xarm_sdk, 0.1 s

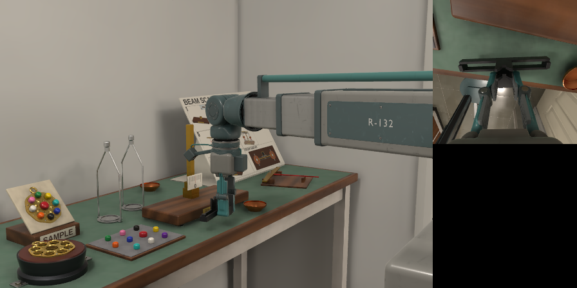R 653 -202 43, 0 0 -100, 21 -98 0, 23. Base. Camera -23 765 385, 58 -80 -16, -81 -59 0
arm.set_servo_cartesian([652.7, -202.4, 43.4, 179.9, 0.3, 12.0])
arm.set_gripper_position(207)
base.move(0.0, 0.0, 0.0)

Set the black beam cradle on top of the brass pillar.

arm.set_servo_cartesian([659.3, -204.5, 72.0, 179.9, 0.3, 1.2])
arm.set_gripper_position(0)
base.move(-0.1, 0.0, 0.0)
